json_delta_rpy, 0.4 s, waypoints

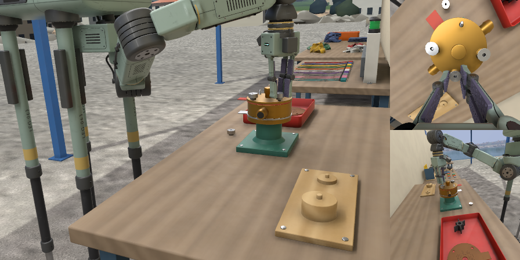R 698 -23 167, 0 1 -100, 62 78 0, 23. Base. Camera 900 -968 350, -41 86 -29, 91 42 -5

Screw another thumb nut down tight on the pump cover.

{"arm": {"position": {"x": 0.4, "y": -0.7, "z": 0.0}, "rotation": {"roll": -0.2, "pitch": -0.1, "yaw": -55.2}, "grip": 0.15}, "base": {"forward": 0.2, "left": 0.0, "turn_left": 0.0}}
